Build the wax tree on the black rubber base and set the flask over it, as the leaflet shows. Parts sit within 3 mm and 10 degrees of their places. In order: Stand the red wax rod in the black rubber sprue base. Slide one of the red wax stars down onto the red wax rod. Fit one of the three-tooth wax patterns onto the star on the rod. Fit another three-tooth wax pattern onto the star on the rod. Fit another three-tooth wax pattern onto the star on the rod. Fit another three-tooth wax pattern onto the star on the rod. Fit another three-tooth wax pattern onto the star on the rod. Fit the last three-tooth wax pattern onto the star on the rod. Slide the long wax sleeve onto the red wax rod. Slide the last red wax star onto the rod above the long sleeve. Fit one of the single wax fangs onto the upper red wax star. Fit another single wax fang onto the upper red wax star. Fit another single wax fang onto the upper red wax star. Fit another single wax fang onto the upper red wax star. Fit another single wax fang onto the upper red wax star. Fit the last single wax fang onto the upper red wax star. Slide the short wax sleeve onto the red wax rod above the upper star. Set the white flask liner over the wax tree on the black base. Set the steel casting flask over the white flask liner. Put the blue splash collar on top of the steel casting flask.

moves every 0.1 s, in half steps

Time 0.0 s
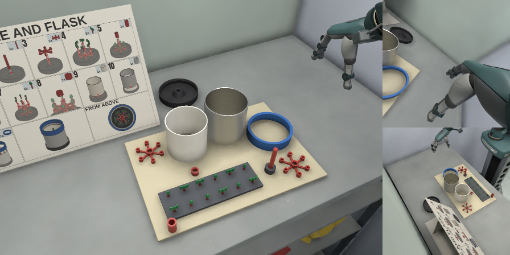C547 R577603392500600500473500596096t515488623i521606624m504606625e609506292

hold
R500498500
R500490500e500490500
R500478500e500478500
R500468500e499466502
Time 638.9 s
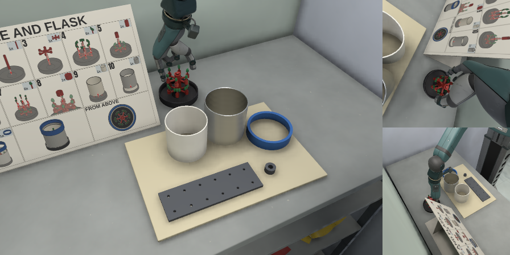C547 R491619414545587518411545508038t515520625i522606624m506541564e547517349

R489498504
R493500502
hold
hold
hold
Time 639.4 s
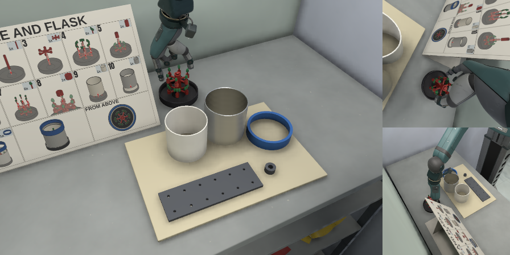C547 R490619415545587518411545507038t515520625i522606624m506541564e546520349

R500490500
R499482502
R500478500
R502476501
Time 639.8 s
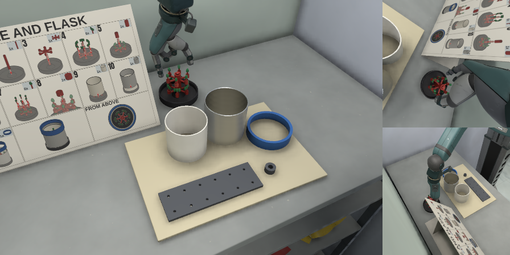C547 R490615415545587518411545507038t515520625i522606624m506541564e547517349

R502468501
R500460500
R501462498
R500468500
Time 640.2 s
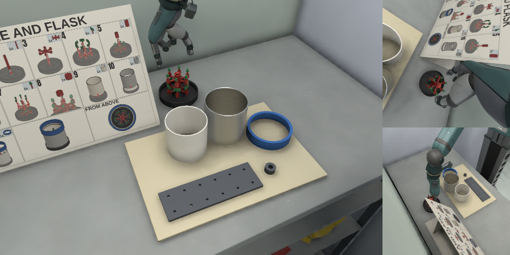C547 R490608415545587518411544507038t515520625i522606624m506541564e548512348

R500482500
hold
hold
hold
R505514512500502500500
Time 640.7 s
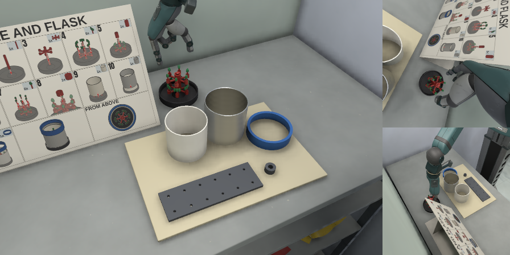C547 R490606415545587518411545507038t515520625i522606624m506541564e548511348

R509528523500504500500
R510534526500504500500
R508534522500504500500
R505532512
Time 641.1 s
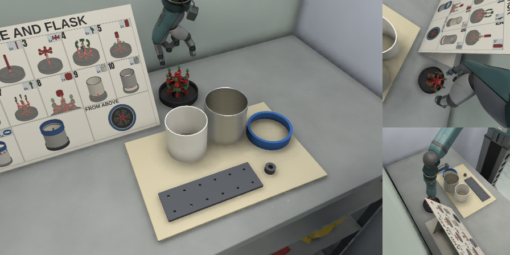C547 R492612419546587516411545510038t515520625i522606624m506541564e548519351

R503530505
R500524503
R500518500
R500512500
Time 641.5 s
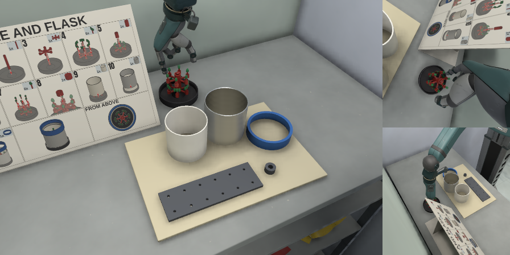C547 R492618420546587516411545510038t515520625i522606624m506541564e548523351

R500510500
R500506500
hold
hold
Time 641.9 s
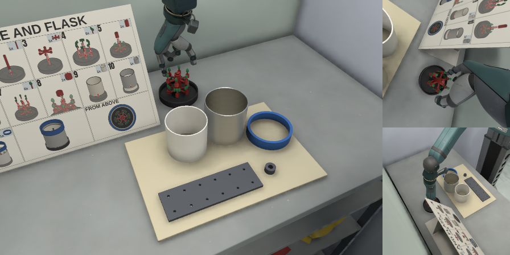C547 R492619420546587516411545510038t515520625i522606624m506541564e548524351

R503500500
R504500498
R505498497
hold
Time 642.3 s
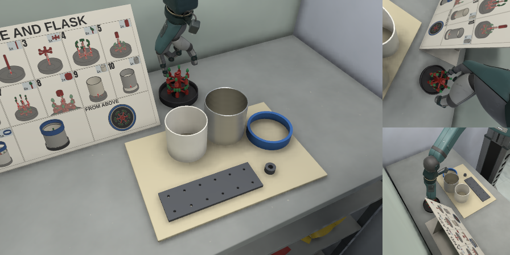C547 R493619420546587516411545510038t515520625i522606624m506541564e548523351

R501500498
hold
hold
hold
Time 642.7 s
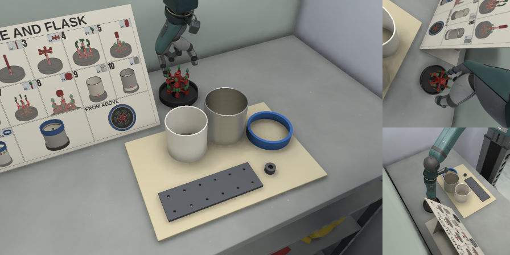C547 R493619419546587516411545510038t515520625i522606624m506541564e548523351

hold
hold
hold
hold
hold
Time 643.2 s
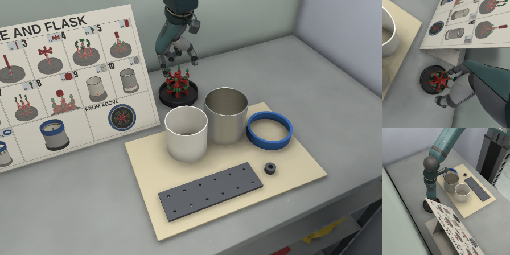C547 R493619419546587516411545510038t515520625i522606624m506541564e548523351

R499500502
R499500504
hold
hold
hold
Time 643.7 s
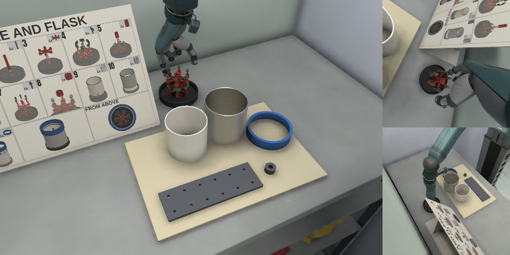C547 R493619420546587516411545510038t515520625i522606624m506541564e548524352

R496498502
R492498504
R490500500500498500500
R489500494
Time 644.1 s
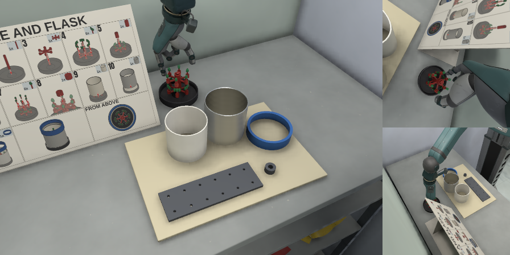C547 R491619420546587517411545509038t515520625i522606624m506541564e548525351

R490500490500498500500
R492500488500498500500
R496500486
R500498484500498500500
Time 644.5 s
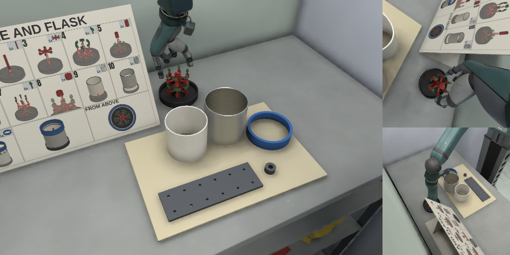C547 R490619418545587517411545508038t515520625i522606624m506541564e547524350

R501498486
R503500487
R506500489
R510500490
